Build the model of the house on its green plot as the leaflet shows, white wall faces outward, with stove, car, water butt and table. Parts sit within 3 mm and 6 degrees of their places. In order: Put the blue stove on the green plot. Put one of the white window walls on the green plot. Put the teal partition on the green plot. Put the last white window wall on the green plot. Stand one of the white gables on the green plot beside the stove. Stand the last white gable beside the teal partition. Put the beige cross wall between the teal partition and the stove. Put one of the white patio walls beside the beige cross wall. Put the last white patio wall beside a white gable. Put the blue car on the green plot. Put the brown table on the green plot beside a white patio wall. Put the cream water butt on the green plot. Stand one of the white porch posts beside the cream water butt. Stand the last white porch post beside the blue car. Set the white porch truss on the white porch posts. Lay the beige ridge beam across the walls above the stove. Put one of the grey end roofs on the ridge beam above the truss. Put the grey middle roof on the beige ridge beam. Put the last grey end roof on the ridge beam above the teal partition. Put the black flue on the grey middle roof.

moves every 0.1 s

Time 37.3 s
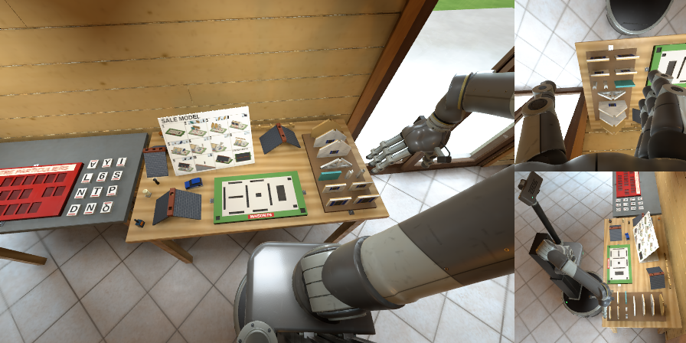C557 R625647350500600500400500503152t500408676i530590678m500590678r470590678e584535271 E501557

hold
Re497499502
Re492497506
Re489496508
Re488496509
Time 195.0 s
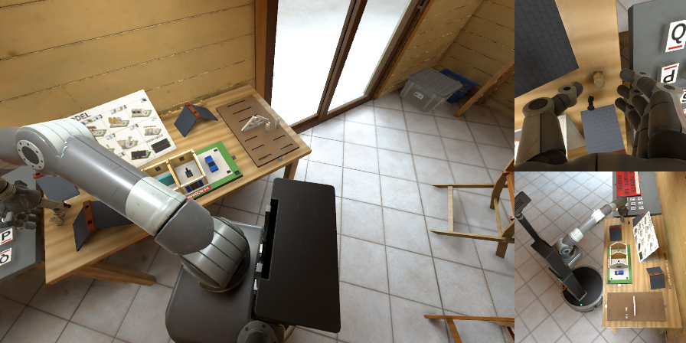C557 R300690321490599497405489472061t500457676i530541678m500541678r470541678e400586317 E420557

R500515500t500512500m500488500r500488500
R499518500t500512500i500488500m500488500r500488500
R499517500t500512500i500489500m500488500r500488500
R500512500t500512500i500489500m500488500r500488500
R501506500t500503499i500499500m500499499r500499499
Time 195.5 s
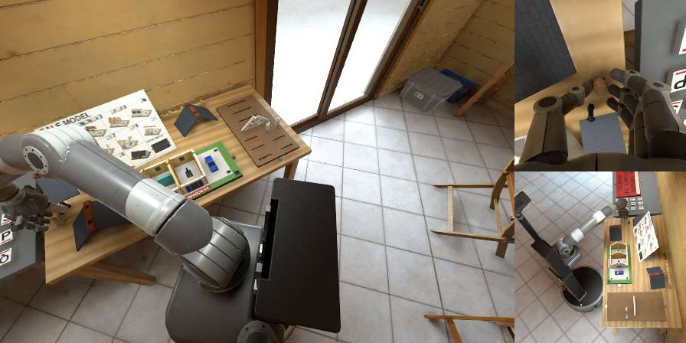C557 R300699321490599497404490472028t500473676i530525678m500524678r470524678e398591317 E420557

R500502500t500506498i500498499m500497499r500497499
R500500500t500501500i500499500m500499500r500499500
Rt500503500m500497500r500497500
Rt500505499i500497500m500496500r500497500
Rt500507498i500497499m500495499r500496499
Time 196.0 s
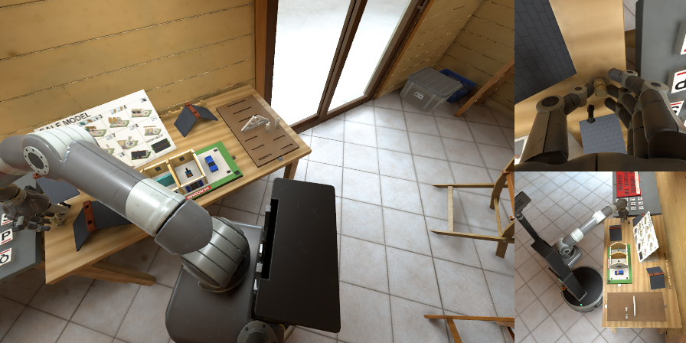C557 R300699321490599497405489472020t500478676i530521678m500521678r470520678e398591317 E420557

hold
Rt500506498i500497499m500494498r500497499
hold
R500499500m500493498
R500492500
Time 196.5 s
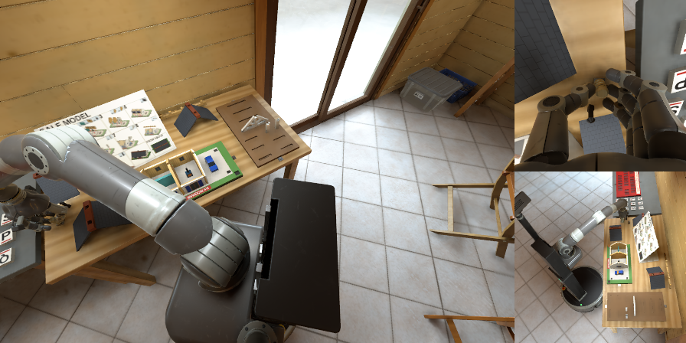C557 R300699321490599497405489472018t500480675i530517677m500521678r470516677e398591317 E420557

R501481500e505490502
R506465502500501500500e511479504
R514454504500503499500
R524450508500505499500
R533452510500507499500
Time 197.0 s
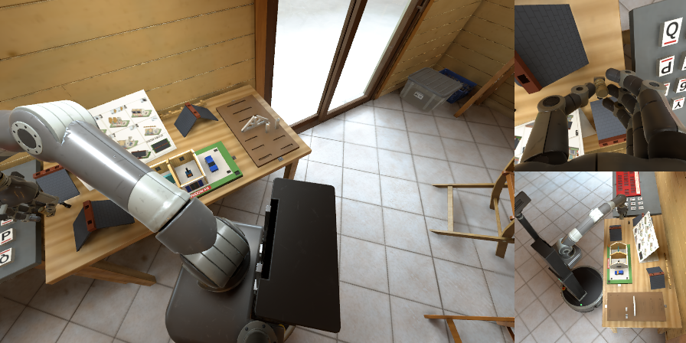C557 R306680323490599498403489476018t500480675i530517677m500521678r470516677e406576319 E420557

R542459514499509499500
R549466515499510499500
R553473517499511498500
R555479518499512498500e543465501
R556484518500512498500e543468498
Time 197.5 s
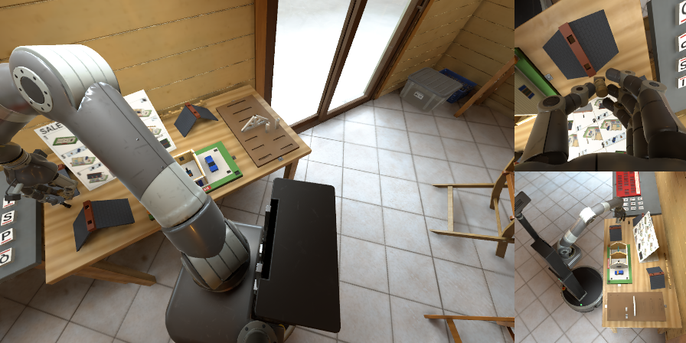C557 R333662331490599499401490496018t500480675i530517677m500521678r470516677e429552320 E420557

R558487519500512498500
R559490518499513498500
R559493518499513498500
R559496519499512499500
R559497519500512499500
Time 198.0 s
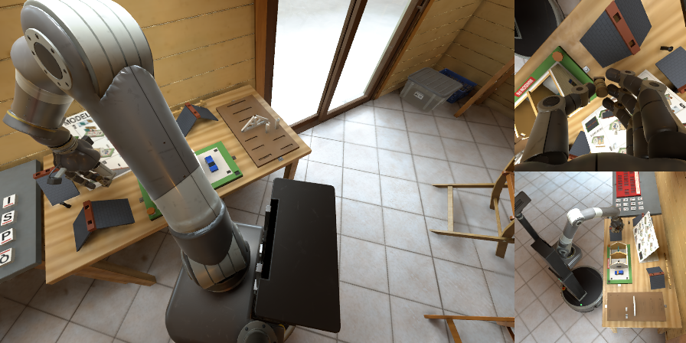C557 R369657342491600502403490522018t500480675i530517677m500521678r470516677e452537313 E420557

R559498519500513499500
R558499519499513499500
R558500519499512499500
R558501519500512499500
R558501519500513499500
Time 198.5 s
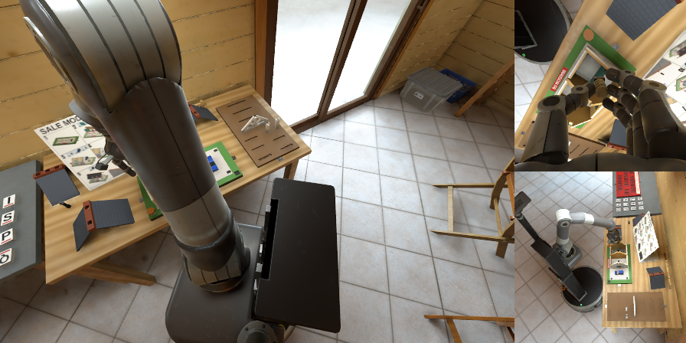C557 R402656353491600504411491545018t500480675i530517677m500521678r470516677e467529300 E420557

R558501519500513499500
R558502519500512499500
R558504518500512499500
R557506518500512499500
R557507519500512499500
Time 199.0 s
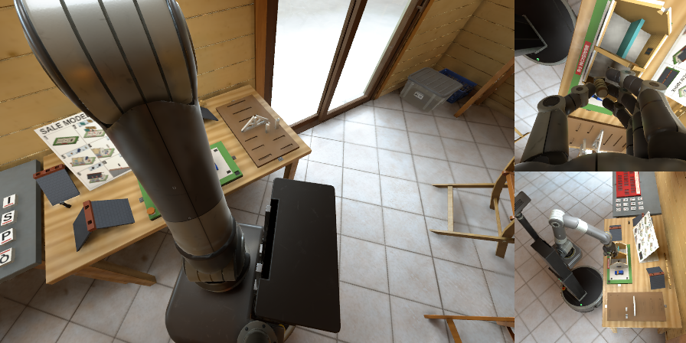C557 R434659363493600506424491565018t500480675i530517677m500521678r470516677e474526292 E420557

R557510519500512499500
R557513518501512500500e513502508
R555517518501512500500
R555521518501512499500m500492497
R550529516501511499500
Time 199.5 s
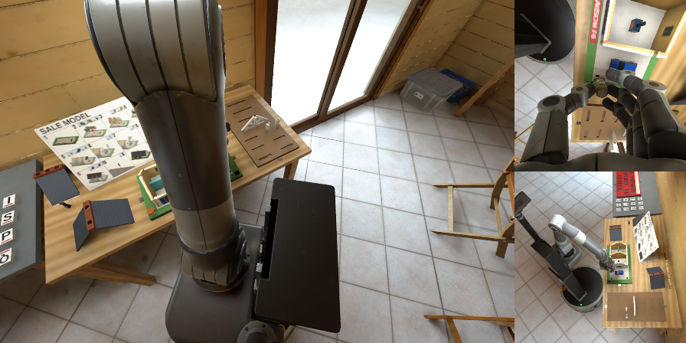C557 R465668373494599508441490580017t500480675i530517677m500521678r470516677e481528298 E420557

R544536514501510500500
R533542511501507500500
R522545507501505499500
R510537503
R502525501
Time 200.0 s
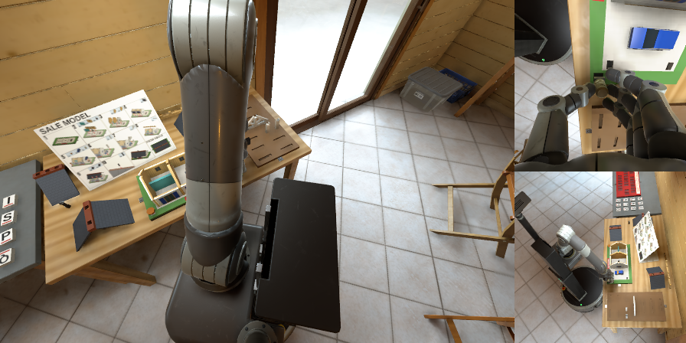C557 R479690377494599508450490586017t500480675i530517677m500521678r470516677e488536318 E420557

R499514500
R499508500
R499503500500500500500
hold
R500500500
hold
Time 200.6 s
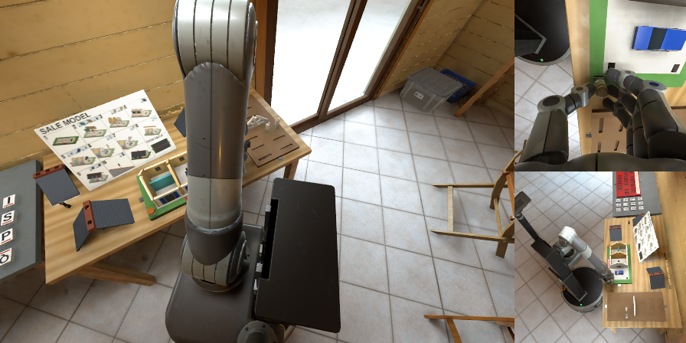C557 R479693377495599509450490586017t500480675i530517677m500521678r470516677e489538322 E420557

hold
R501502500501500501500
R502504500502500502500
R501506500502500502500
R500508500
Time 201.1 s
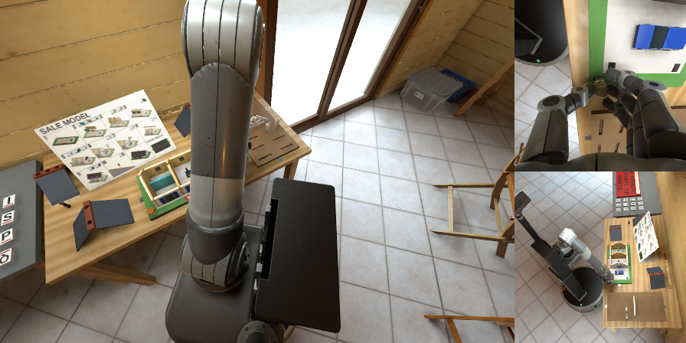C557 R479695377492599511450487586017t500480675i530517677m500521678r470516677e491539323 E420557

R500508499
R500506500
R500503500
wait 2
Rt500502500m500496499
R500500500t500501500m500499500
R500499500t500498500i500502500m500501500r500502500
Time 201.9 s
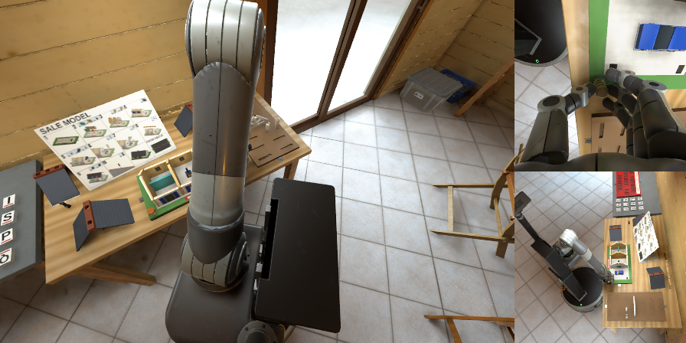C557 R479697377492599511450486586018t500480675i530517677m500521678r470516677e491541325 E420557

R500498500t500497500i500503500m500503500r500503500
R500491500t500496499i500505500m500504499r500505500
R500482500t500493500i500508501m500507500r500509501
R500478499t500493500i500507501m500505500r500509501
R500480499t500494501i500506501r500507501
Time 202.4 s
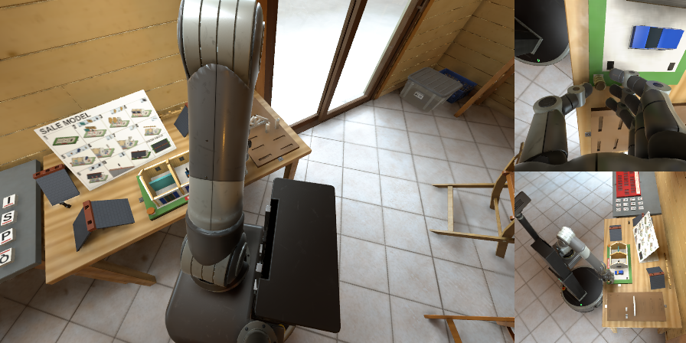C557 R479692377492599511450486586029t500474675i530523677m500527678r470522677e491537319 E420557

R500488501r500504501
R500496501
hold
Rr500501500
R501499500t500496500i500505500m500504500r500505500
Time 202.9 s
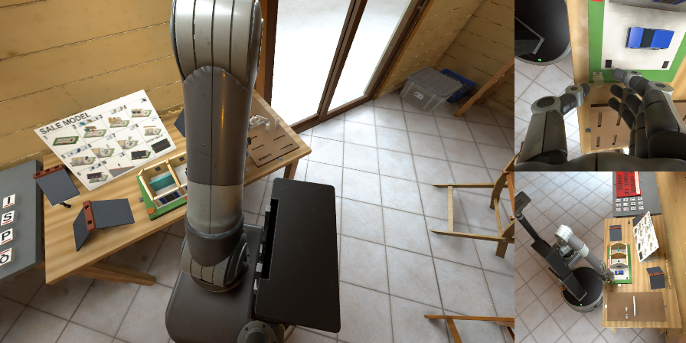C557 R479687377492599511450486586035t500470676i530528678m500528678r470528678e490535316 E420557

R503493504t500491500i500509500m500508500r500509500
R507487510
R516484525e497500502
R526485540499500499500e499506513
R531490549
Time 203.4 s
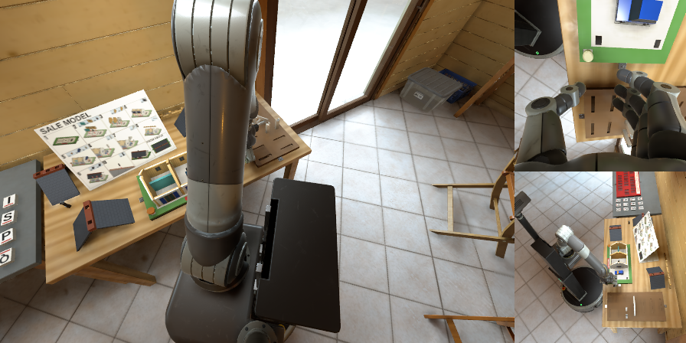C557 R489680391493599510450488586051t500462676i530536678m500536678r470536678e490536318 E420557

R534494551
R536497551e508521530
R535499552
R533500553500500499500
R536500553
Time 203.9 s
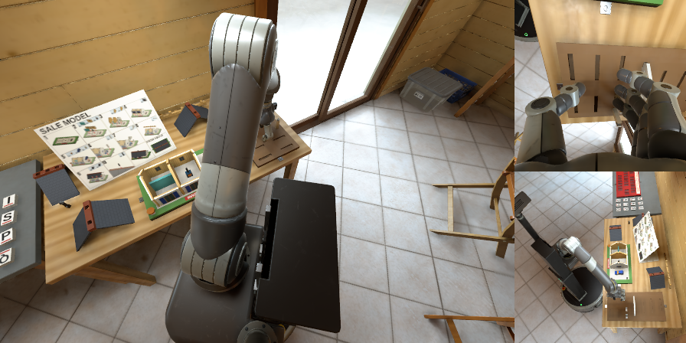C557 R506679417493599509450489586051t500461676i530536678m500536678r470536678e497549334 E420557

R535501552
R534501551
R532503548501500499500
R529504544
R523505535
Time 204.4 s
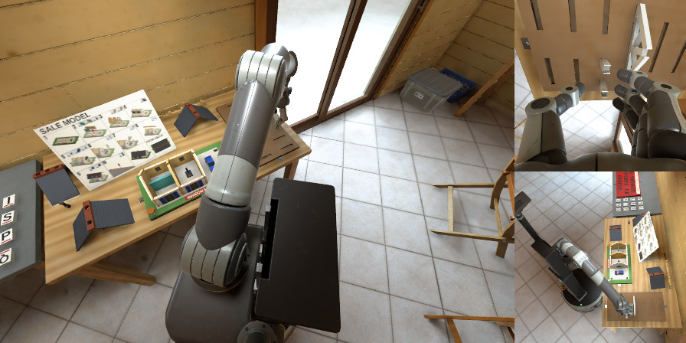C557 R526680446494599508450490586051t500461676i530536678m500536678r470536678e504571351 E420557

R517506524501500499500
R509505513
R503504506
R501503502
hold
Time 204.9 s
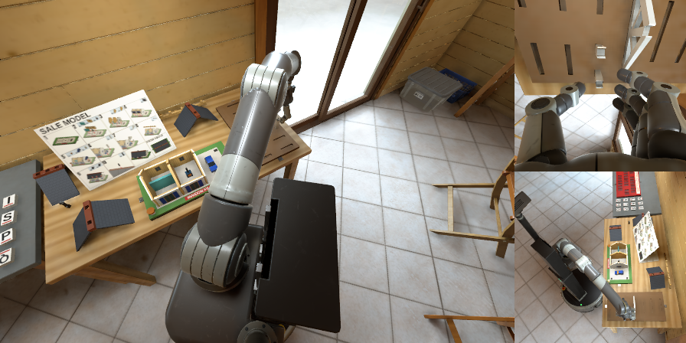C557 R530683451495599509450490586051t500461676i530536678m500536678r470536678e506581356 E420557

hold
hold
hold
R500508500t500503500i500498500m500497500r500497500
R500517500500501500500t500511500i500490500m500489500r500489500
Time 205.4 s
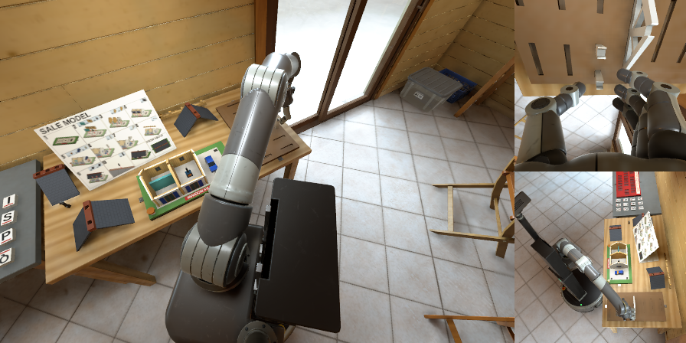C557 R530685452495599509450490586049t500462676i530536678m500535678r470535678e507581357 E420557

R500520501t500512500i500489500m500488500r500488500
R500518501t500512500i500489500m500488500r500488500
R500512500t500512500i500489500m500487500r500488500
R500506499t500512500i500489500m500489500r500489500
R500503499t500505500i500490500m500494500r500494500
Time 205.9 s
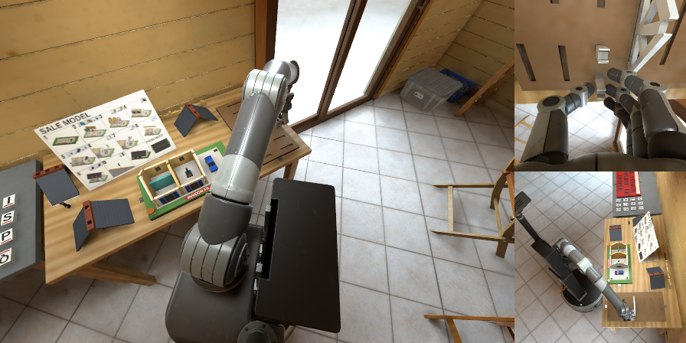C557 R530692452495599509451490586016t500478676i530520678m500518679r470519678e507585358 E420557

Rt500505500i500495500m500496500r500495500
Rt500501499i500501500m500498499r500499499
Rt500504499i500501500m500497499r500498499
Rt500506497i500499499m500495498r500497498
Rt500507497
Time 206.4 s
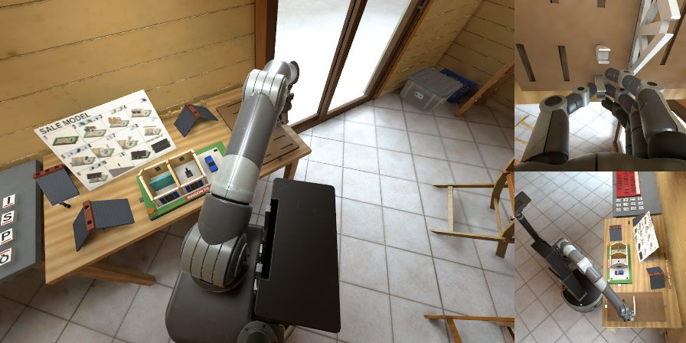C557 R530693452495599509451490586010t500482676i530516678m500516678r470514677e507585358 E420557

Rt500507497i500497499m500494498r500497499
Rt500506498
R500498500
R500492500
R500484499
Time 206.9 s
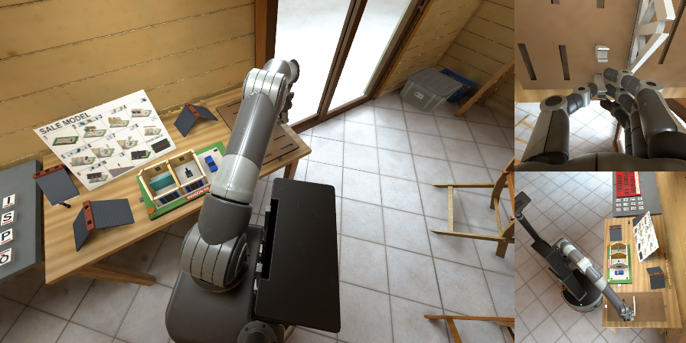C557 R530690452495599509451490586009t500483675i530514677m500516679r470511676e507585358 E420557

R498470497m500493498
R495458494
R487455485
R478460474
R470475464
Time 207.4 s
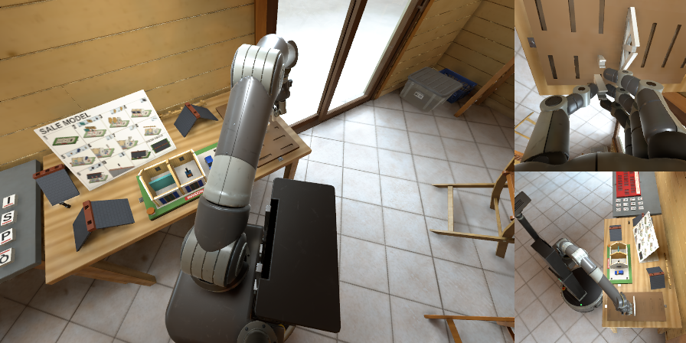C557 R524671445495599510451489586009t500484675i530514677m500516679r470511676e502567349 E420557

R465490457e486458470
R463498455e486463470
R464499455e484468471
R463499455e483471472
R462500456e483475472
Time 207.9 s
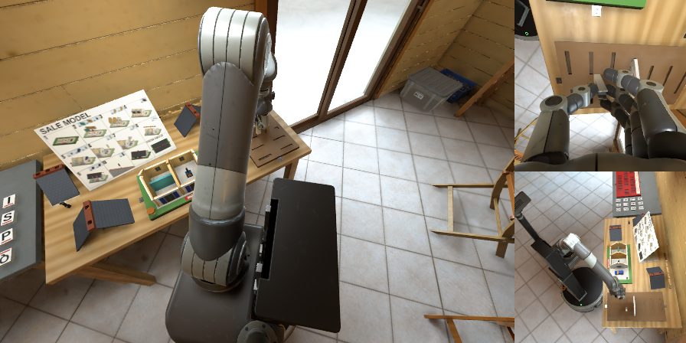C557 R502668418495599510451489586009t500484675i530514677m500516679r470511676e493546332 E420557

R463500456m500492497e484478472
R463501455
R463503455
R463506455
R465511457
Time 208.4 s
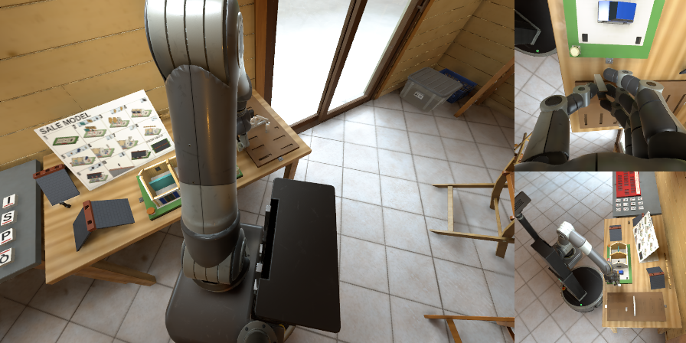C557 R483670396495599510451489586009t500484675i530514677m500516679r470511676e484535316 E420557

R467517459
R472525466
R479531474
R488528486
R496520495
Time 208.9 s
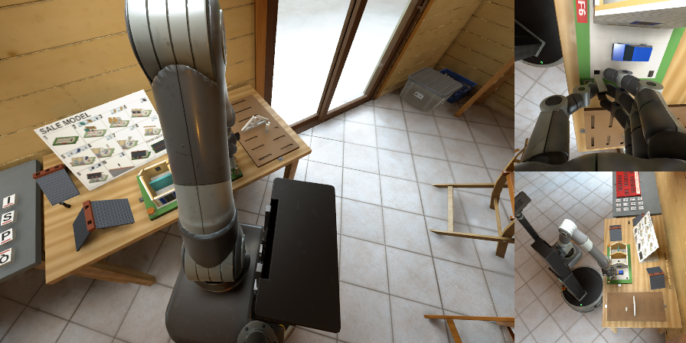C557 R469684379495599509450490586009t500484675i530514677m500516679r470511676e479534316 E420557

R500512499
R500507499t500504499m500491497
hold
R500500500
hold
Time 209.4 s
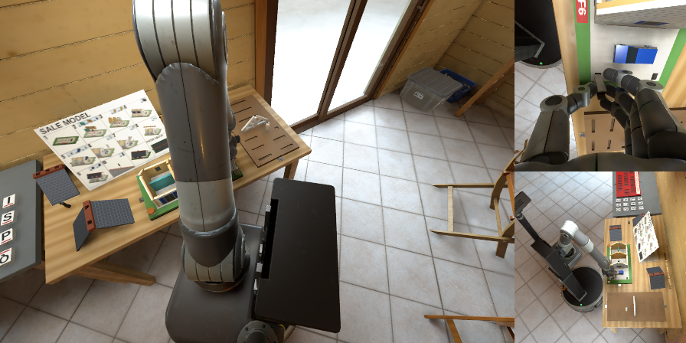C557 R469687379495599509451490586009t500483675i530514677m500516679r470511676e479536319 E420557

hold
R500503500501500501500
R501506500503500502500
R501507499
R500507500
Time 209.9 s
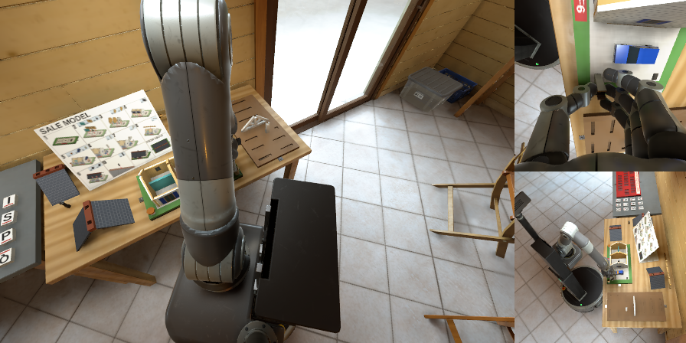C557 R469690379493599512451487586009t500483675i530514677m500516679r470511676e480537320 E420557

R499508500
R500507500
hold
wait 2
Rt500504499m500494498
R500499500t500501500m500498499
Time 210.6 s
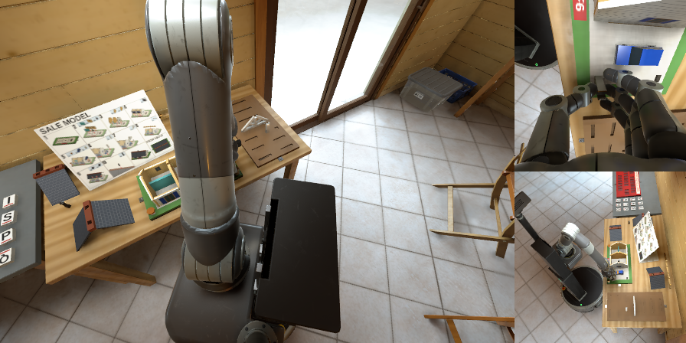C557 R469692379493599512451486586009t500483675i530514677m500515679r470511676e480538322 E420557

Rt500499500i500501500m500501500r500501500
R500499500t500498500i500503500m500502500r500503500
R500495500t500496500i500504500m500503500r500504500
R500489500t500495500i500505500m500504500r500505500
R500482500t500492500i500507501m500508500r500509501
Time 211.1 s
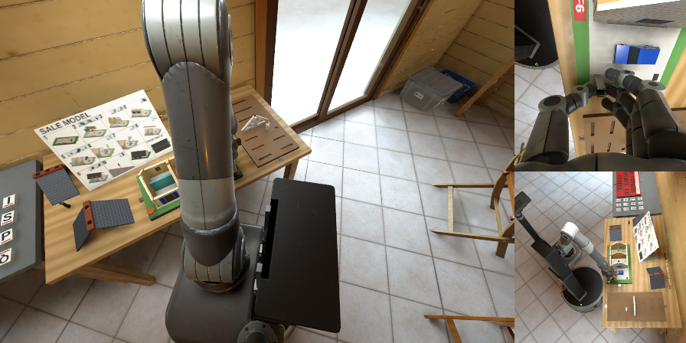C557 R469689379493599512451486586016t500479676i530517677m500519679r470515676e480537320 E420557

R500478500t500494500i500507501m500506499r500509501
R500481500r500507501
R500487500r500504501
R500494500
hold
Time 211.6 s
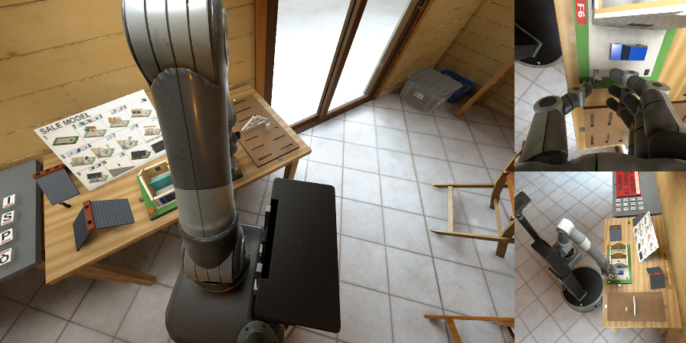C557 R469681379493599512451486586028t500474676i530524678m500525678r470524678e480533313 E420557

R500500500i500501500
hold
R501499501t500495500i500505500m500504500r500505500
R503496504499505500500t500488500i500512500m500512500r500513500
R506493509498512501500r500512500
R511493517497523502500
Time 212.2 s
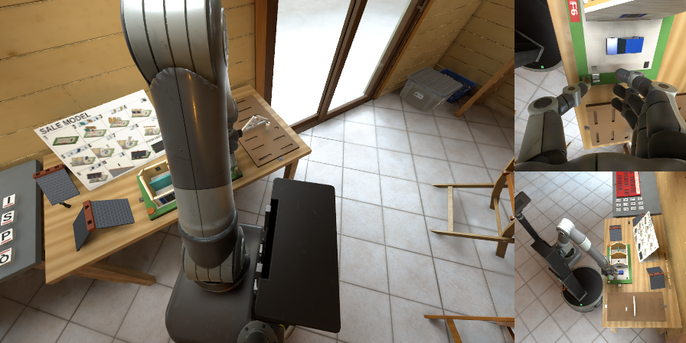C557 R471679381493599511459487590045t500465676i530533678m500533678r470533678e480533313 E420557

R517495525496533502500t500496500
R520496529495539502500e498509519
R521497531495542502500e498511521
R522498531496542501500e495513523
R522499531496542500500
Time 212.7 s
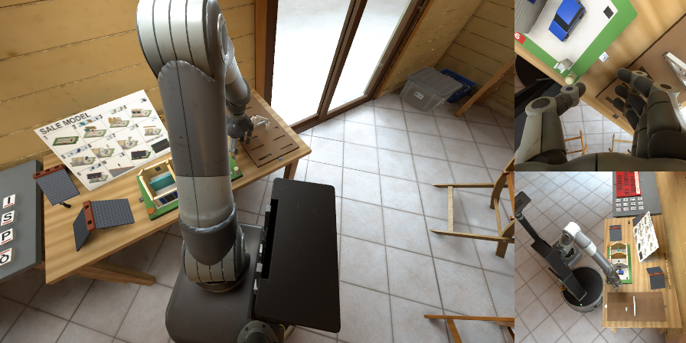C557 R482677397496600506532496595051t500462676i530536678m500537678r470537678e478538323 E420557

R522500532496542500500
R521500532497542500500
R521500531497542499500
R522500531497543498500
R522500532498543498500
